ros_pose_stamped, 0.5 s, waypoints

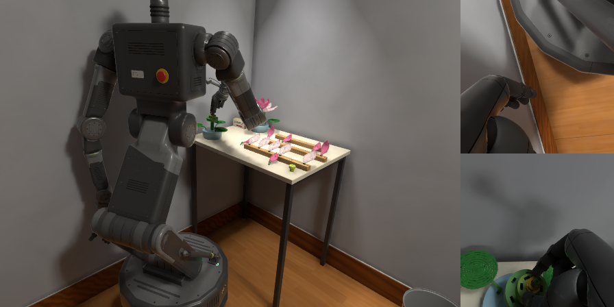R 465 19 903, -12 23 -96, 82 58 4, 10, tips 15 30 124, 15 65 125, 7 45 64, -10 43 57, -22 42 52. L -154 289 415, -67 10 -73, -74 -3 67, 96, tips 15 12 123, 21 -106 124, 4 -106 125, -13 -107 122, -28 -104 102. Base. Camera -910 -615 1256, 87 33 -36, 37 -93 3
right_pose: {position: {x: 0.4650, y: 0.0191, z: 0.9029}, orientation: {x: -0.453, y: -0.881, z: -0.076, w: 0.108}}
right_gripper: {position: 0.0097}
right_thumb: {thumb_x: 0.0150, thumb_y: 0.0302, thumb_z: 0.1238}
right_index: {index_x: 0.0155, index_y: 0.0651, index_z: 0.1254}
right_middle: {middle_x: 0.0067, middle_y: 0.0447, middle_z: 0.0641}
right_ring: {ring_x: -0.0096, ring_y: 0.0428, ring_z: 0.0570}
right_little: {little_x: -0.0221, little_y: 0.0418, little_z: 0.0518}
left_pose: {position: {x: -0.1539, y: 0.2888, z: 0.4152}, orientation: {x: 0.656, y: -0.661, z: -0.291, w: 0.219}}
left_gripper: {position: 0.0960}
left_thumb: {thumb_x: 0.0151, thumb_y: 0.0120, thumb_z: 0.1231}
left_index: {index_x: 0.0211, index_y: -0.1057, index_z: 0.1242}
left_middle: {middle_x: 0.0040, middle_y: -0.1062, middle_z: 0.1253}
left_ring: {ring_x: -0.0125, ring_y: -0.1069, ring_z: 0.1215}
left_little: {little_x: -0.0281, little_y: -0.1044, little_z: 0.1022}
base: {forward: 0.0000, left: 0.0000, turn_left: 0.000}

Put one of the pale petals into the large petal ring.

right_pose: {position: {x: 0.4641, y: 0.0185, z: 0.9106}, orientation: {x: -0.453, y: -0.881, z: -0.076, w: 0.109}}
right_gripper: {position: 0.0159}
right_thumb: {thumb_x: 0.0150, thumb_y: 0.0252, thumb_z: 0.1248}
right_index: {index_x: 0.0155, index_y: 0.0675, index_z: 0.1254}
right_middle: {middle_x: 0.0067, middle_y: 0.0447, middle_z: 0.0701}
right_ring: {ring_x: -0.0096, ring_y: 0.0408, ring_z: 0.0610}
right_little: {little_x: -0.0211, little_y: 0.0388, little_z: 0.0548}
left_pose: {position: {x: -0.1539, y: 0.2889, z: 0.4152}, orientation: {x: 0.656, y: -0.661, z: -0.291, w: 0.218}}
base: {forward: 0.0001, left: 0.0001, turn_left: 0.000}
